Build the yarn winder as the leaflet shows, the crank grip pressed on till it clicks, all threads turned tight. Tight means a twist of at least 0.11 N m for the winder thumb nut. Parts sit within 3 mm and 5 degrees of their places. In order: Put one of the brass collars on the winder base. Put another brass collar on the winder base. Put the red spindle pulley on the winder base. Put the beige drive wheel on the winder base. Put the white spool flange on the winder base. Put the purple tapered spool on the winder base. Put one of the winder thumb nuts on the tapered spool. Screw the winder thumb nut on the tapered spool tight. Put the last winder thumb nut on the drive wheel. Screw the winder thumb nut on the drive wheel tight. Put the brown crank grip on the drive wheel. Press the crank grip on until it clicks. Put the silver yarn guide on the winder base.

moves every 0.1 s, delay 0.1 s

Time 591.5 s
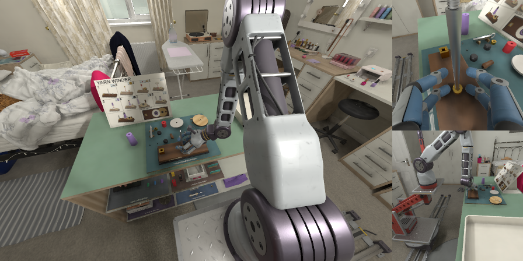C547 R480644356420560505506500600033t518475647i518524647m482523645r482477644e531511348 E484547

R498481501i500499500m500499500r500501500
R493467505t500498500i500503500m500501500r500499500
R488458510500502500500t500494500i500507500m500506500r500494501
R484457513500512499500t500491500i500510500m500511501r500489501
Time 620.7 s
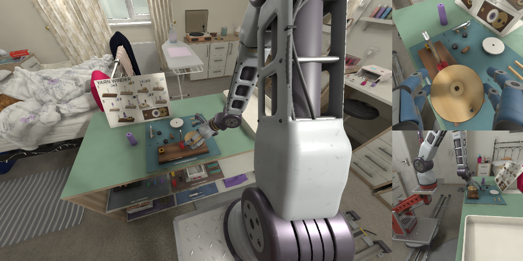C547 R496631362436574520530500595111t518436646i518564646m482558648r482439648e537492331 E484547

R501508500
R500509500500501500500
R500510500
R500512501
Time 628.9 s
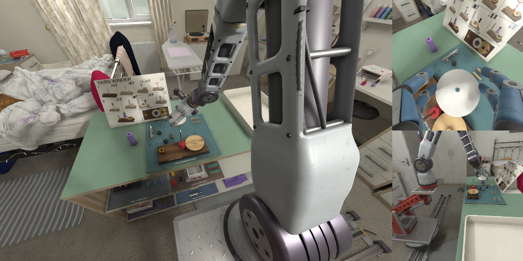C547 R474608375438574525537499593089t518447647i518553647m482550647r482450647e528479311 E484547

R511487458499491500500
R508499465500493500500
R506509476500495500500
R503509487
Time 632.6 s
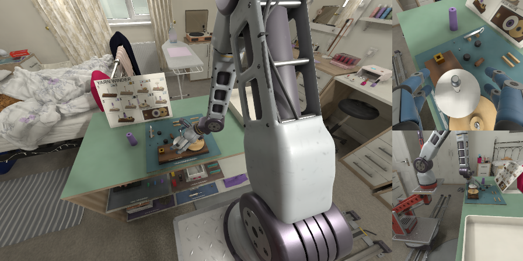C547 R479634357435574516524500597105t518439647i518560647m482561646r482438647e523494332 E484547

R480476504t500506500i500494500m500493500r500506500
R468469505t500509500i500491500m500490500r500509500
R459469508t500509500i500489500m500489500r500511500
R453471509500500501500t500507500i500490500m500494500r500511500
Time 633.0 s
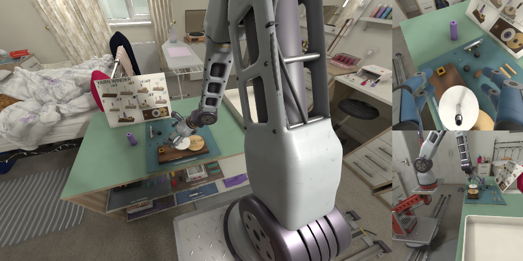C547 R469624359435574516524500597091t518446647i518553647m482553646r482446647e520488323 E484547

R451476510t500505500i500496500m500494500r500505500
R449487510t500505500i500497500m500496500r500504500
R448499510500500501500t500501500i500489499m500487500r500511500
R449514510t500496500i500499500m500499500r500501500
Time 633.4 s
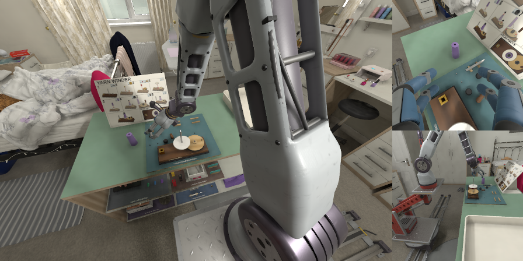C547 R447616363435574516524500597076t518453647i518546647m482546646r482454647e512485315 E484547

R451522510t500499500i500501500m500501500r500499500
R451524511500500501500i500502500m500502500r500498500
R450519510t500504500i500501500m500502500r500499500
R449514510i500501500m500501500
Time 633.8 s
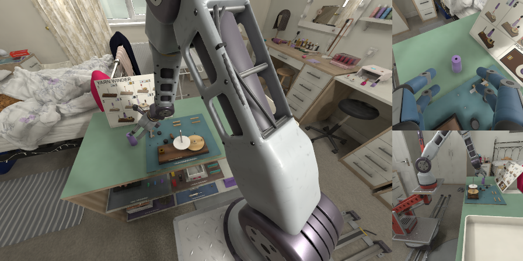C547 R422626368434573516524501597075t518453647i518544647m482544646r482456647e494498321 E484547

R450510510
R458506509501500501500t500501500
R469503507
R483501504
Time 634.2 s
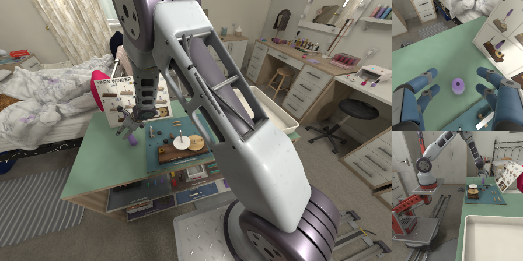C547 R404629372434573516524500597074t518455647i518545647m482545646r482456647e484506321 E484547

hold
hold
hold
hold
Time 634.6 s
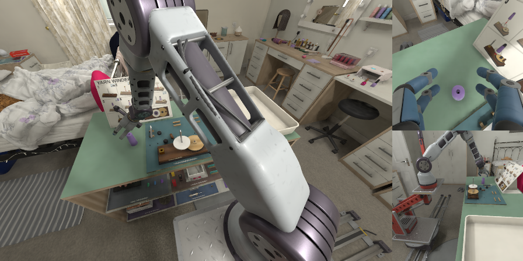C547 R403629372433573516524500597074t518455647i518545647m482545646r482456647e483507322 E484547

hold
R502509500t500503500i500497500m500496500r500503500
R503517500500501499500t500507500i500493500m500493500r500507500
R502520500t500509500i500490500m500490500r500510500
R501516499t500511500i500489500m500489500r500511500
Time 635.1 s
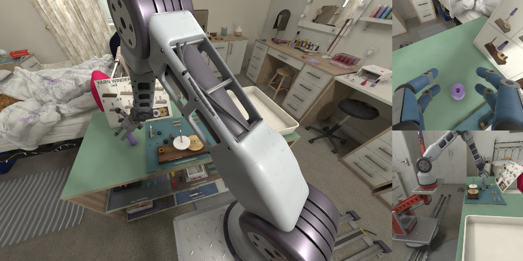C547 R404634372434573517525500597065t518459647i518541647m482540646r482460647e481510323 E484547

R500513500t500511500i500488500m500488500r500512500
R500510500t500511500i500488500m500488500r500512500
R500506500t500511500i500488500m500488500r500512500
Rt500506500i500495500m500494500r500505500
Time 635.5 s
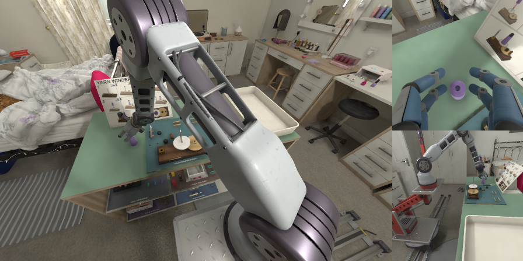C547 R404639372434573517525500597041t518471647i518529647m482528647r482472647e480513325 E484547

Rt500506500i500495500m500495500r500505500
Rt500503499i500496499m500496499r500505499
Rt500509497i500487496m500487496r500514496
Rt500514494i500479491m500477491r500523491
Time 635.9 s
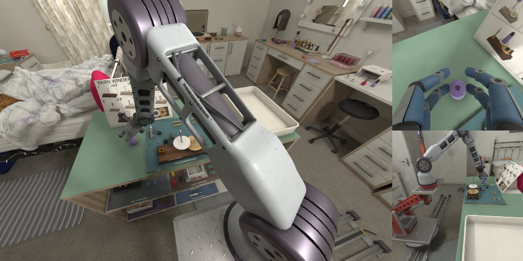C547 R404639372434573517525500597025t518480647i518521647m482523647r482477647e480513325 E484547

Rt500514494i500480491m500475490r500525489
Rt500507497i500490495m500478491r500522491
Rt500490505i500514507m500496501r500503501
R501498500i500515507r500503501
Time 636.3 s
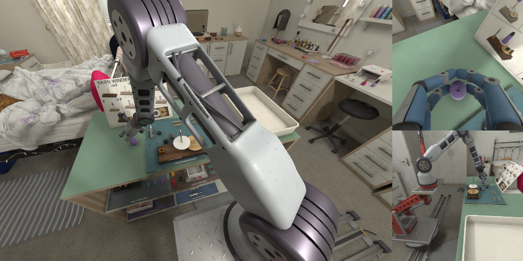C547 R404639372434573517525500597000t518492642i518504640m482522646r482479646e480513325 E484547

R508487498m500494500r500504500
R517475496r500506499
R527465495t500499500m500492498r500507498
R535462494m500492498r500508498
